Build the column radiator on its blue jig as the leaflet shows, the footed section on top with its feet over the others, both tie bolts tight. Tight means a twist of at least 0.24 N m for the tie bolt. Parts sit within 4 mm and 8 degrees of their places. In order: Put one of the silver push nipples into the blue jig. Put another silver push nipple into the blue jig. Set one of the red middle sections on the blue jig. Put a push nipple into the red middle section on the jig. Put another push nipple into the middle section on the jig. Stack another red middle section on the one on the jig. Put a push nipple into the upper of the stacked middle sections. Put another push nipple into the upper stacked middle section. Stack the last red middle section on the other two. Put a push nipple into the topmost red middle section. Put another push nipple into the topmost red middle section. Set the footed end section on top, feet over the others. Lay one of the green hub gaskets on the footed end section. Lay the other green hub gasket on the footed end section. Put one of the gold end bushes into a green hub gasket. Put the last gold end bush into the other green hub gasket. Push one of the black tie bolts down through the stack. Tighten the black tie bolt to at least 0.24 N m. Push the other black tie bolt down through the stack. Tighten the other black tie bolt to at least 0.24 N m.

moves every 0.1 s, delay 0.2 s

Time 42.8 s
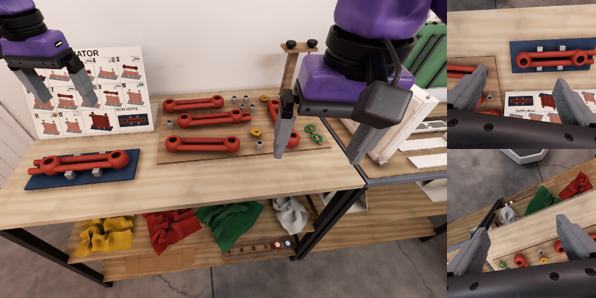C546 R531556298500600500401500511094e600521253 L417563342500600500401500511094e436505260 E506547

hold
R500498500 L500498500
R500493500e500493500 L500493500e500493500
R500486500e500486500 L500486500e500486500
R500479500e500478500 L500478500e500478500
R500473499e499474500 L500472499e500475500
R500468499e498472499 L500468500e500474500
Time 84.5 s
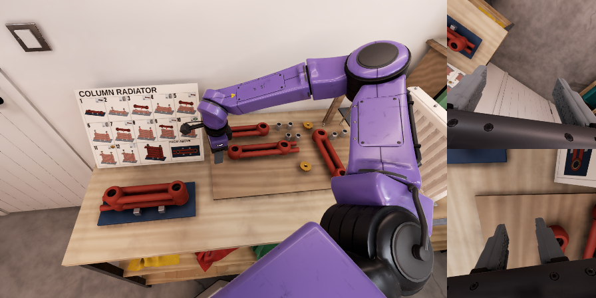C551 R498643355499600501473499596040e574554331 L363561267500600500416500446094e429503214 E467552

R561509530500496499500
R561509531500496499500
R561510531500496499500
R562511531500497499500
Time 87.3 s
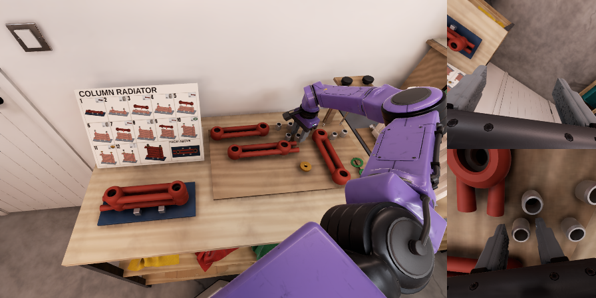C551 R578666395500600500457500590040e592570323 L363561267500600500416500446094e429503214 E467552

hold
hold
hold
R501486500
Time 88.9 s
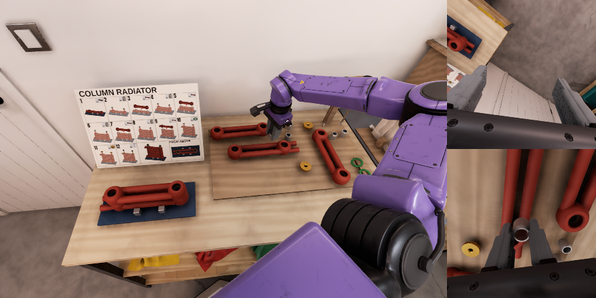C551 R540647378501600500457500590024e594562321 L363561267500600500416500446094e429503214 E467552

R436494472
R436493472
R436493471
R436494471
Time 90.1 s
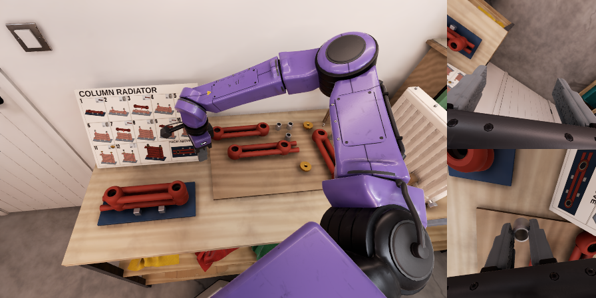C551 R475640349501600500457500590024e549550335 L363561267500600500416500446094e429503214 E467552

R435494471
R435494471
R436494471
R436494471
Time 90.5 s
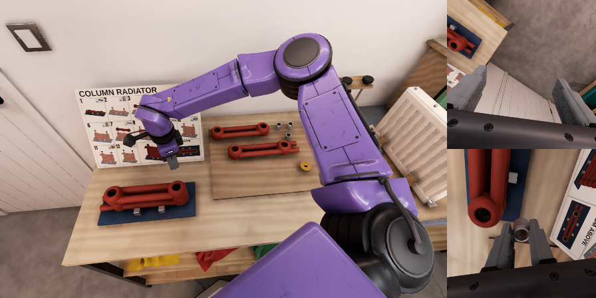C551 R453638340501600500457500590024e530551333 L363561267500600500416500446094e429503214 E467552

R436493471
R436494471
R437494472
R445495475
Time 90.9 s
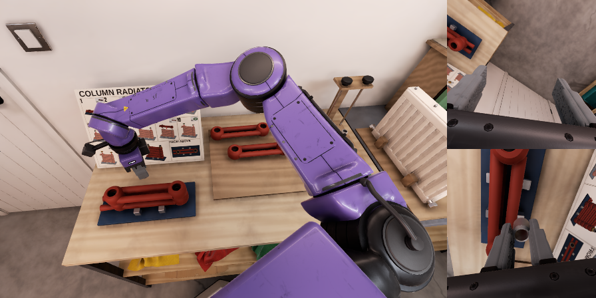C551 R431636331501600500457500590024e510555326 L363561267500600500416500446094e429503214 E467552

R457496480
R474497488
hold
hold
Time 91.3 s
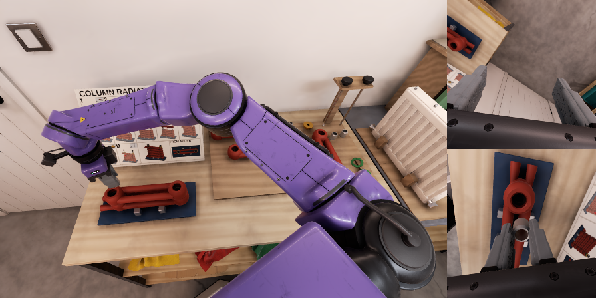C551 R416635324501600500457500590024e497560316 L364561267500600500416500446094e430503215 E467552

R500500500500500501500
R500500500
hold
hold
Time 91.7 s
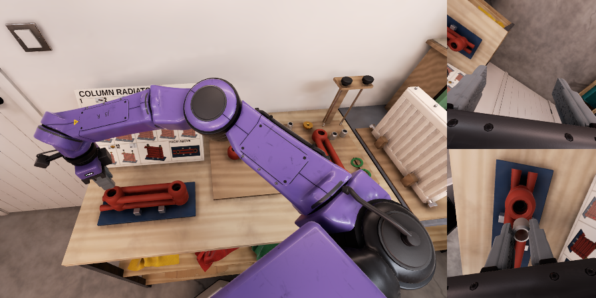C551 R414635323500600500457500590024e496560315 L363561267500600500416500446094e429503214 E467552

hold
R495509498
R491518496
R490526495
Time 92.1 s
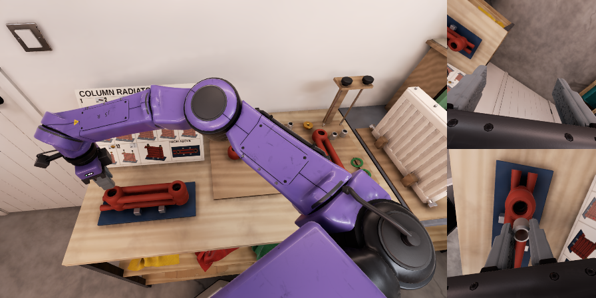C551 R414635323500600500457500590024e495560315 L363561267500600500416500446094e429503215 E467552

R493526496
R497524498
R500520500
R501513501
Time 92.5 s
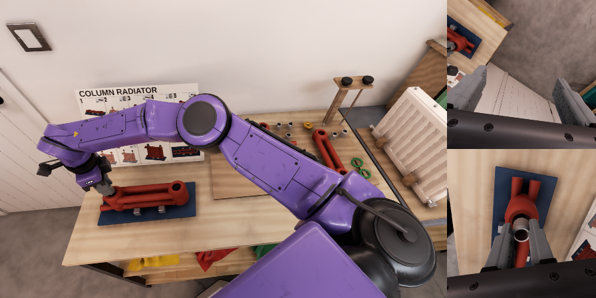C551 R412644322500600500457500590024e492567313 L364561267500600500416500446094e430503215 E467552

R500507500500500500516
hold
hold
hold
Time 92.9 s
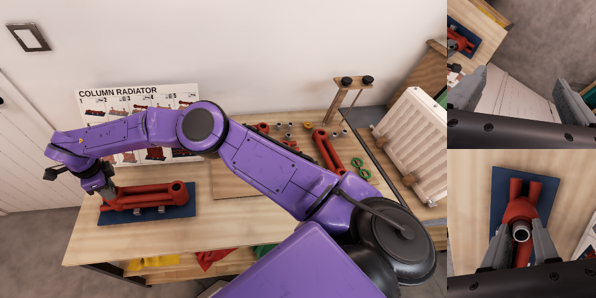C551 R411647322500600500457500590040e491569312 L363561267500600500416500446094e429503214 E467552

hold
hold
R501489500
R502479501500502500500
R510474504500506500500
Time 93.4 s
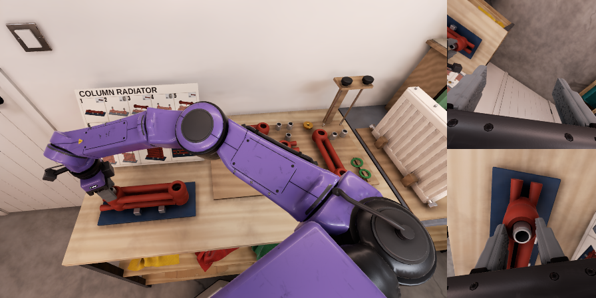C551 R411647322500600500457500590040e491569312 L363561267500600500416500446094e429503214 E467552

R521478509500510500500
R537485518500512500500
R550490524500513500500
R559495528499514500500
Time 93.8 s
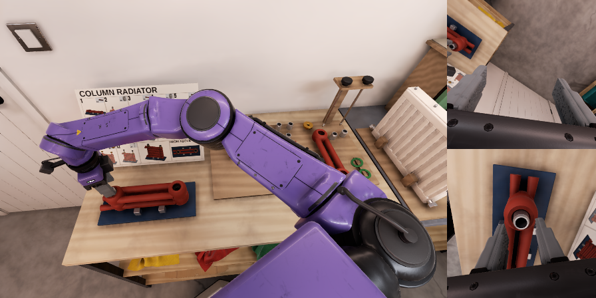C551 R416640324500600501464499593040e498561318 L364561267500600500416500446094e429503215 E467552

R562498529499515500500
R563500530499515499500
R562500529500515499500
R562500529500515499500e554487516
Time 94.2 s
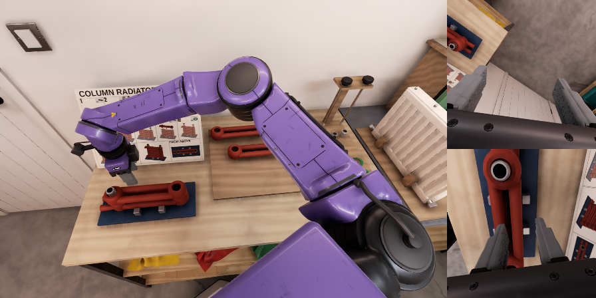C551 R435638333499600500480499598040e517555329 L363561267500600500416500446094e429503214 E467552

R562501529500516499500
R563501530499517499500
R563502530499517499500
R563503530499518499500
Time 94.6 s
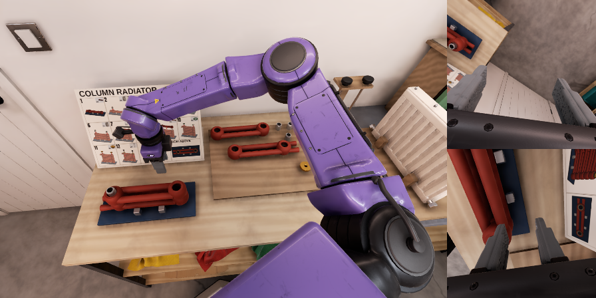C551 R456638343499600501498499600040e536551335 L363561267500600500416500446094e429503215 E467552

R562505529500518499500
R562505529500517499500
R562507529500517499500
R562507530500517499500
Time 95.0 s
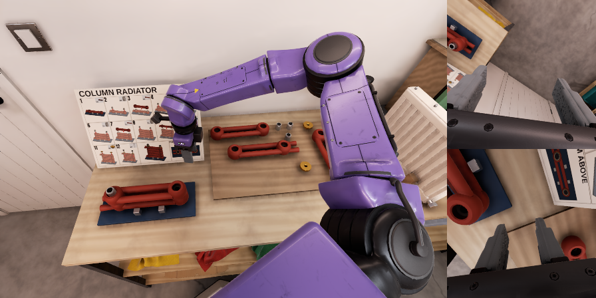C551 R477639353499600500519500598040e555551335 L363561267500600500416500446094e429503214 E467552

R562509529500516499500
R562510529500516499500
R562511529500515499500
R562512530500515499500
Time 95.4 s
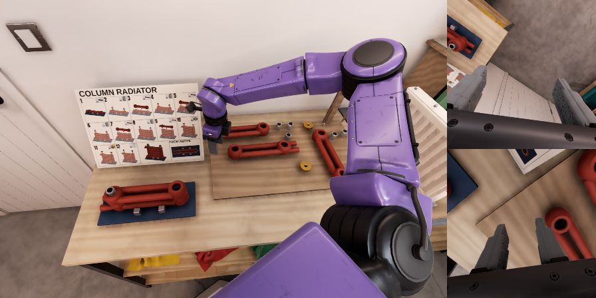C551 R498641362500600500537500593040e571554332 L363561267500600500416500446094e429503214 E467552

R562512529500515500500
R562513529500515500500
R561513529500515500500
R561514529500514499500
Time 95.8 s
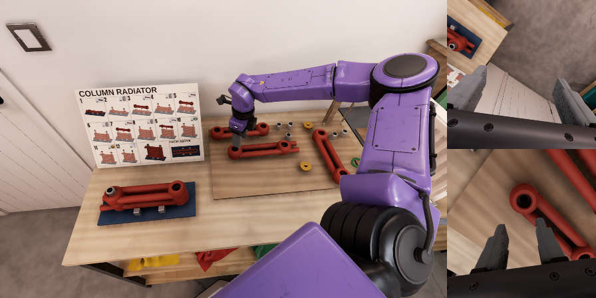C551 R519645372499600500554501584040e585559327 L363561267500600500416500446094e429503214 E467552

R560514529500514499500
R560514529501514499500
R560515528501513499500
R560515528501513499500
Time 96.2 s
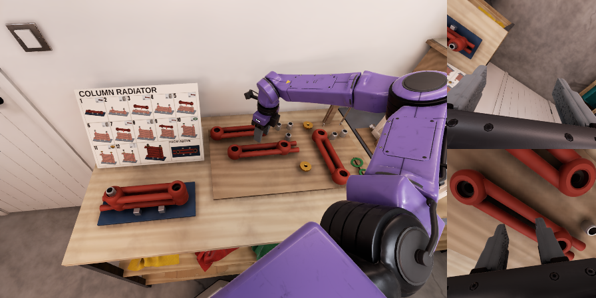C551 R540649382499600500567501574040e592564323 L363561267500600500416500446094e429503214 E467552

R558516527500512499500
R550514524500511499500
R538510519500508500500
R522505511501505500500
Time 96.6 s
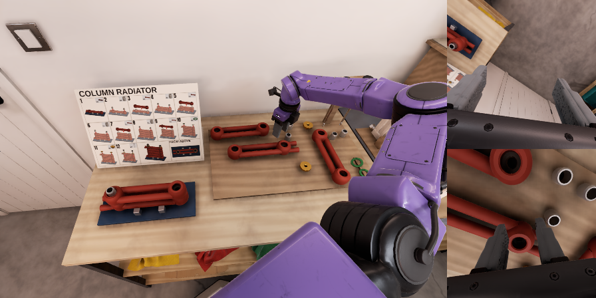C551 R560655392500600500578500563040e593567322 L363561267500600500416500446094e429503214 E467552

R510502505
hold
hold
hold
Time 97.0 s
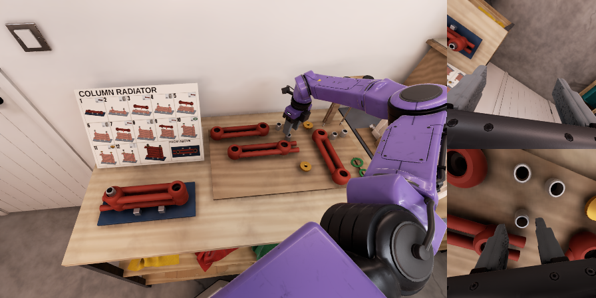C551 R568657395499600500581500558040e593567323 L363561267500600500416500446094e429503214 E467552

hold
hold
R499509500
R499519500
R499526500
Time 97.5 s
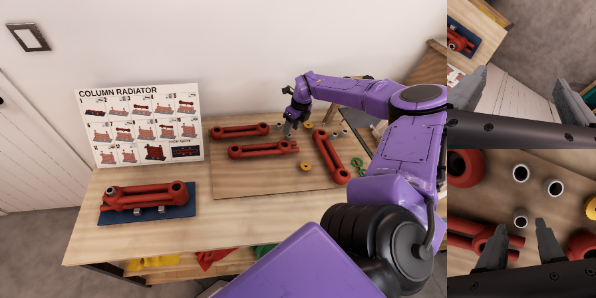C551 R568657395500600501581500558040e593568323 L363561267500600500416500446094e429503214 E467552

R499525501
R500517501500500500500
R500508500
hold
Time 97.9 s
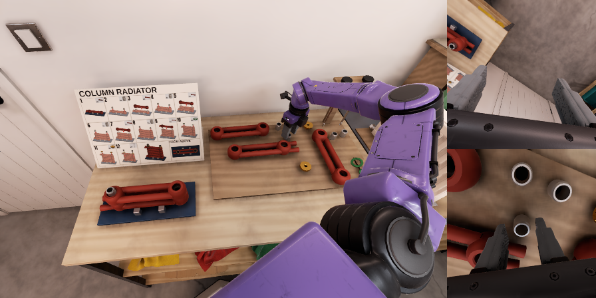C551 R568665396500600500581500558040e589569325 L363561267500600500416500446094e429503214 E467552

R500499499500500500473
hold
hold
hold
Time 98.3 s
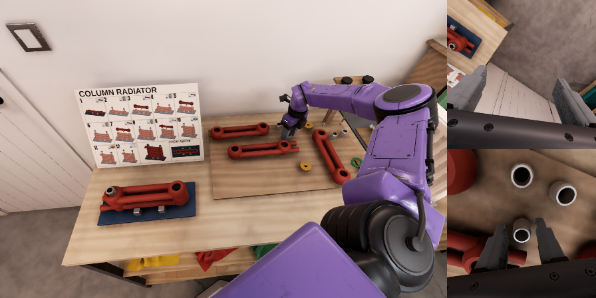C551 R568666396500600500581500558025e589570326 L363561267500600500416500446094e429503215 E467552

hold
hold
R500487500
R499473498
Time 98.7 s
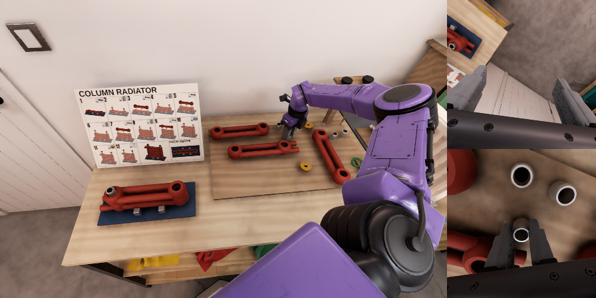C551 R568666396500600500581500558024e589570326 L363561267500600500416500446094e429503214 E467552

R491460493
R480457485
R465463475
R454473468
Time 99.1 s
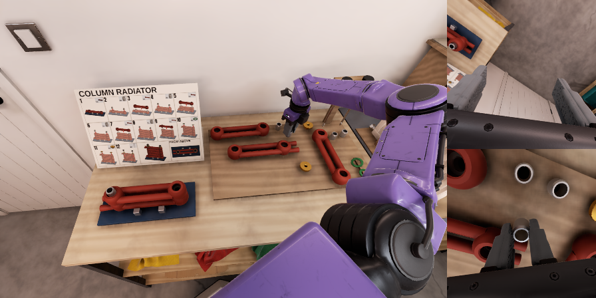C551 R565655394500600501581500558024e594567321 L363561267500600500416500446094e429503214 E467552

R447483464
R445488463
R445491462
R444491461
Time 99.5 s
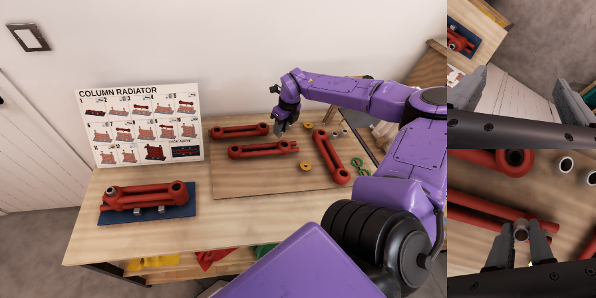C551 R549648383500600501581499558024e597566319 L363561267500600500416500446094e429503214 E467552

R445491460
R444491461
R444491461
R444492462
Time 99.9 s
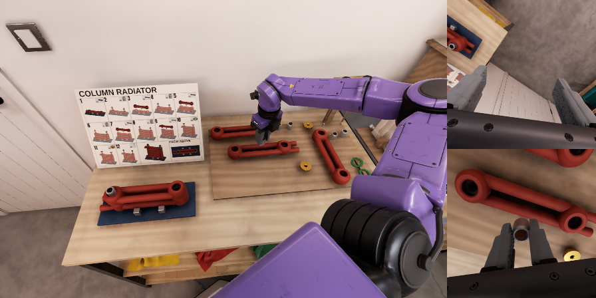C551 R530645370500600501581499558024e593562322 L363561267500600500416500446094e429503215 E467552

R444492461
R444492461
R444491461
R444491461
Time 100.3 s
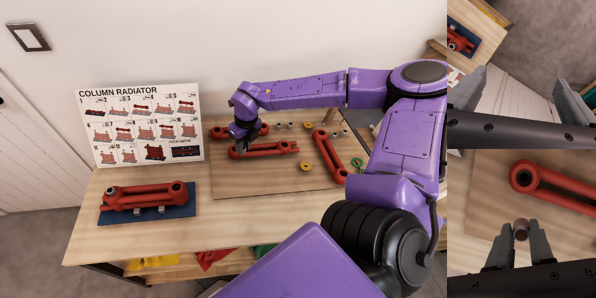C551 R511642357501600501581499558024e583556327 L363561267500600500416500446094e429503214 E467552

R444491461
R444492461
R444491461
R444492461
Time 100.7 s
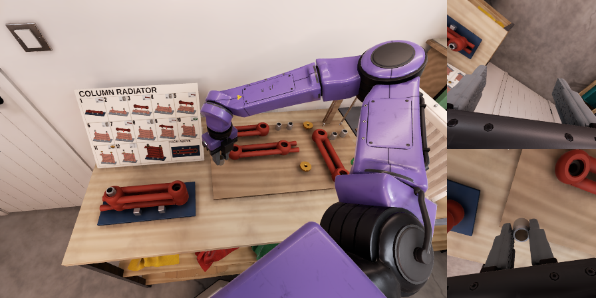C551 R492639344501600501581499558024e568551332 L363561267500600500416500446094e429503214 E467552

R444491461
R445492463
R453493467
R463494474
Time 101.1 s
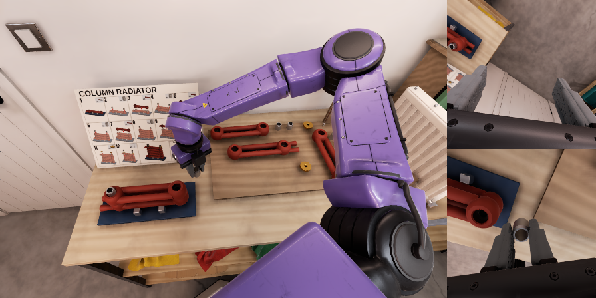C551 R473636331501600500581499558024e550548334 L363561267500600500416500446094e429503214 E467552

R478497484
R490498493
hold
hold
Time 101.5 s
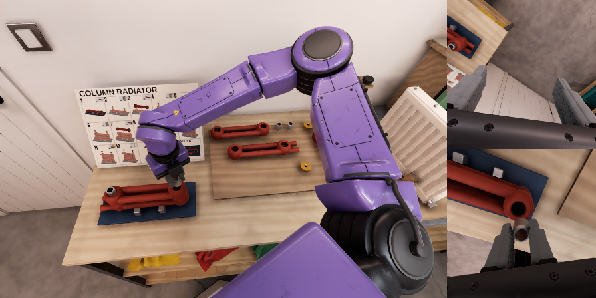C551 R463635324500600500581500558024e541548334 L364561267500600500416500446094e430503215 E467552

hold
R496509504
R493519508
R493526509
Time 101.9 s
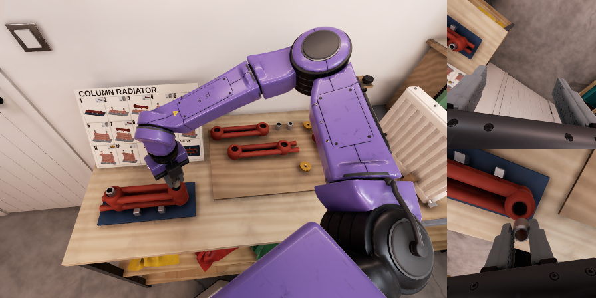C551 R463635324500600500581500558024e540548334 L363561267500600500416500446094e429503214 E467552

R496526506500500500500
R499523503
R500520500
R500512500
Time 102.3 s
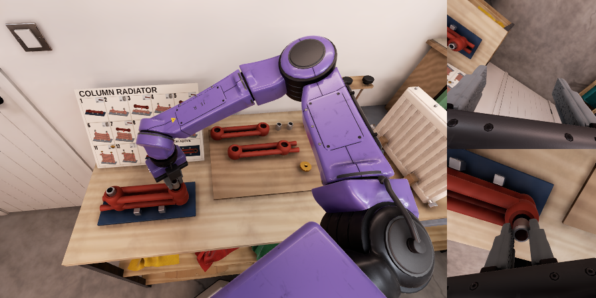C551 R461644327500600500581500558024e537553335 L364561267500600500416500446094e429503214 E467552

R500506499500500500516
hold
hold
hold
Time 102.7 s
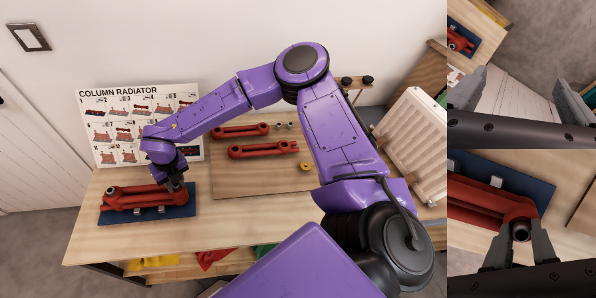C551 R461647327500600500581500558040e536555336 L363561267500600500416500446094e429503215 E467552

R500500500
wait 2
R501489500500499500500
R502480501500497500500
R505476505500494500500
R511481511500490500500
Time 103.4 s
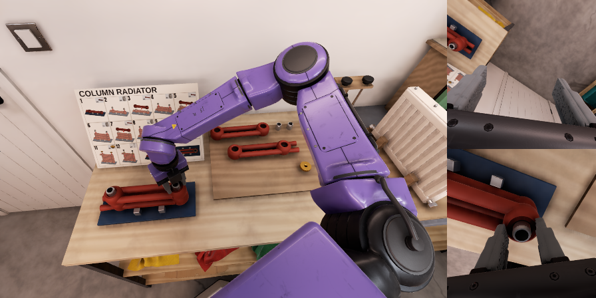C551 R461646327500600500581500559040e537553335 L363561267500600500416500446094e429503214 E467552

R522490526500486500500
R532497538500483500527
R535503542500481500500
R533505538500478500500
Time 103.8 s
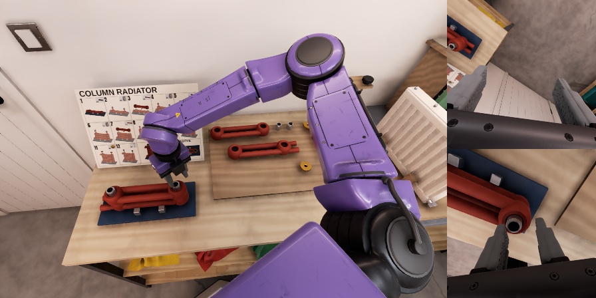C551 R466640332500600500573500568040e545551336 L364561267500600500416500446094e429503215 E467552

R531507537500477500500
R533507540500476499500
R538509546500477499500
R542510551501477500500
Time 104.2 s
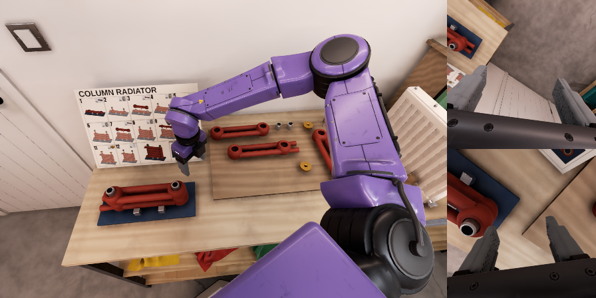C551 R477641346500600500553500585067e554552335 L363561267500600500416500446094e429503214 E467552

R545511554501479500500
R546511555501480500500
R546511554500482500500
R545510554500483500500
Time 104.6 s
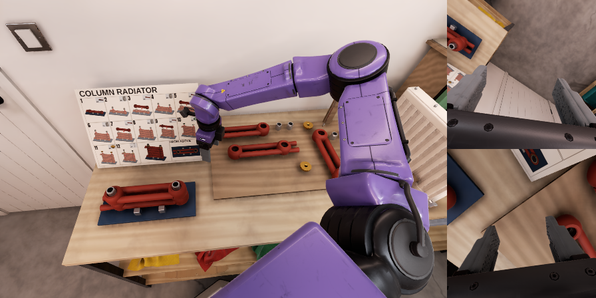C551 R492645363500600500529500596067e564555335 L363561267500600500416500446094e429503214 E467552

R545511554500484499500
R545510554501484499500
R545511554501485500500
R544510553501486500500
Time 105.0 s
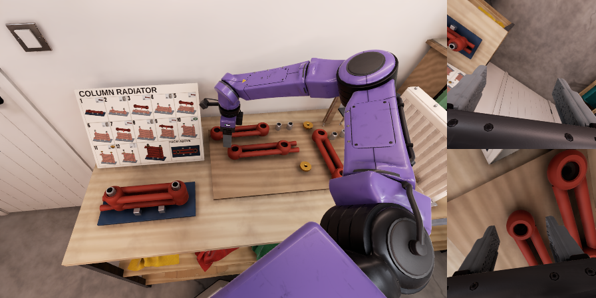C551 R508649382500600499509501600067e568559335 L363561267500600500416500446094e429503215 E467552

R538509545500489500500
R529506536501491500500
R517503521501494500500
R507501510
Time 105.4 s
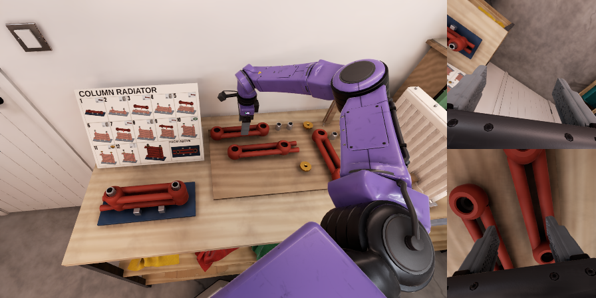C551 R522652399500600499493501600067e566564336 L363561267500600500416500446094e429503214 E467552

hold
R500500500
hold
R498501500
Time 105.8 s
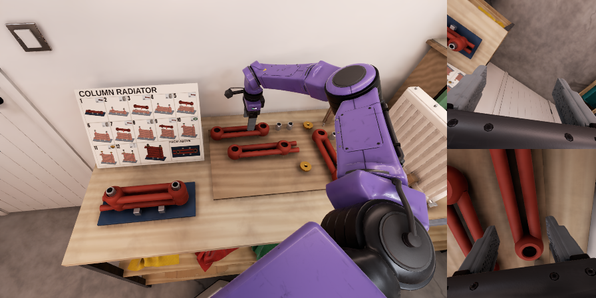C551 R525653403500600500489500599067e565565336 L363561267500600500416500446094e429503214 E467552

R489507499
R479515498500499500500
R476524498
R479529499
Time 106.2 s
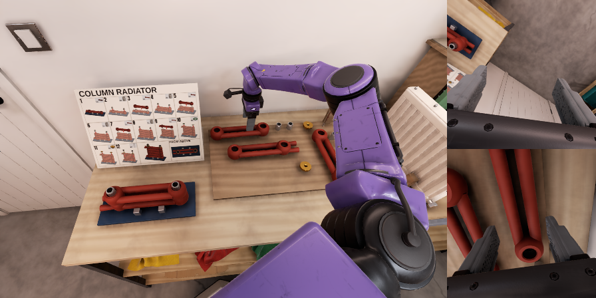C551 R522655403500600500489500599067e563567337 L363561267500600500416500446094e429503215 E467552

R487531499
R494528500
R499519500
hold
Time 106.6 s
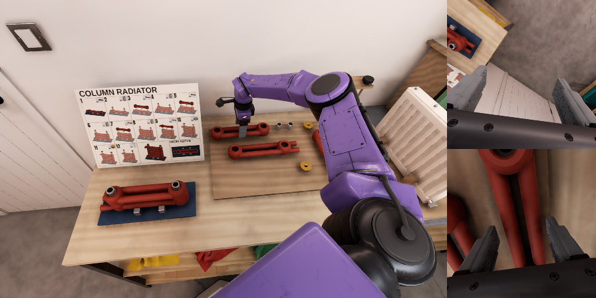C551 R517665402500600500488500599067e557573338 L364561267500600500416500446094e429503214 E467552

hold
R500500500500500500477
R500500500
hold
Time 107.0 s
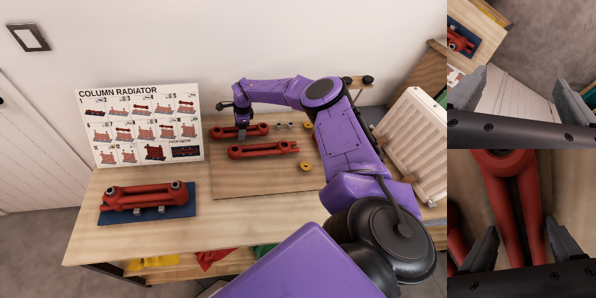C551 R517667402500600500488500599057e556574338 L363561267500600500416500446094e429503214 E467552

hold
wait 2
R500486500
R501473499
R498460498
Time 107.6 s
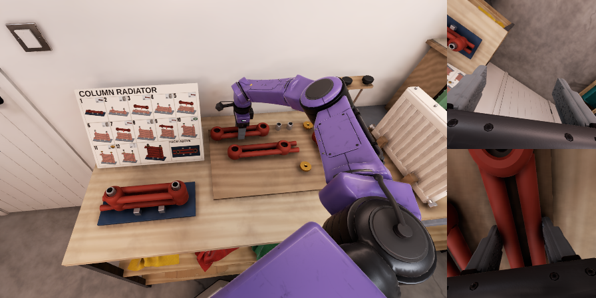C551 R517667402500600500488500599056e556574338 L363561267500600500416500446094e429503214 E467552

R494455493
R481459481
R469465469
R457475458
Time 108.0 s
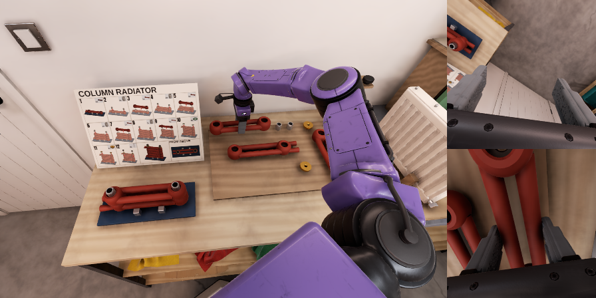C551 R515654400500600500488500599056e560566337 L363561267500600500416500446094e429503214 E467552

R453480454500500500500
R451483452
R451484452
R451484452
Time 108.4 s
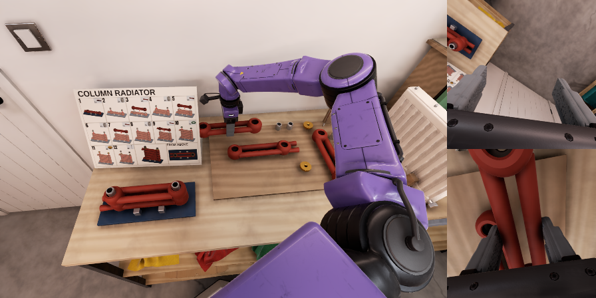C551 R500647385501600500489500599056e560559336 L363561267500600500416500446094e429503214 E467552

R451485451
R451485451499500500500
R451486451
R451487451
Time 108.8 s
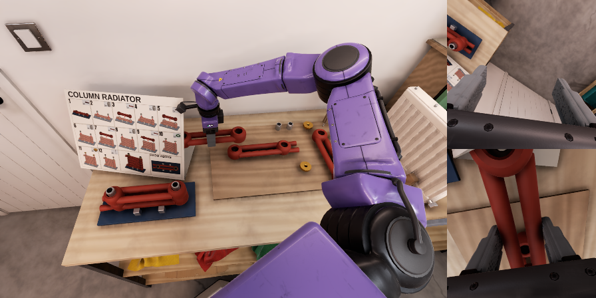C551 R483643369500600501489499599056e553555336 L363561267500600500416500446094e429503214 E467552

R451488450
R452488450
R451488450
R451489448
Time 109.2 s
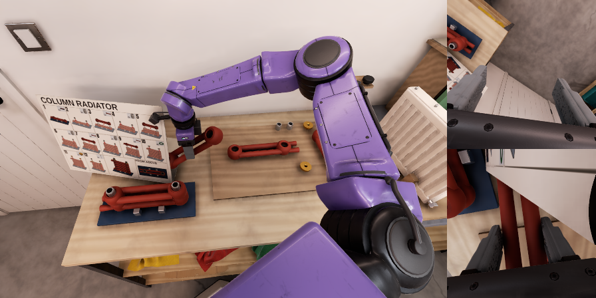C551 R466639353501600502490498600055e542552335 L363561267500600500416500446094e429503214 E467552

R451493449
R452496451
R507501507500500500500
hold
